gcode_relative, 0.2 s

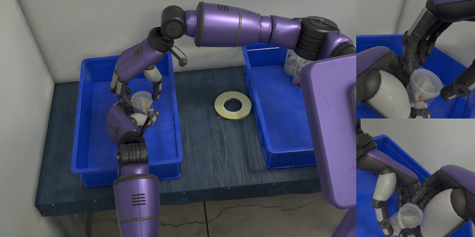R 958 -136 907, 0 0 -100, 61 79 0, 74, tips 27 29 218, 37 129 219, 7 130 220, -22 124 213, -49 128 191. L 960 -139 827, 17 -82 -54, -98 -21 0, 67, tips 27 -33 217, 37 -126 219, 7 -128 219, -21 -122 213, -48 -125 191. Camera 157 472 2017, 44 -44 -78, -76 -65 -6

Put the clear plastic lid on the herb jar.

T1 G91 G1 X-0.4 Y0.2 Z-5.4 A0.0 B0.0 C0.0 S59.5
T2 G91 G1 X0.0 Y0.0 Z0.0 A0.0 B0.0 C0.0 S52.2
T2 M100 (thumb) 1.3 -0.2 0.8
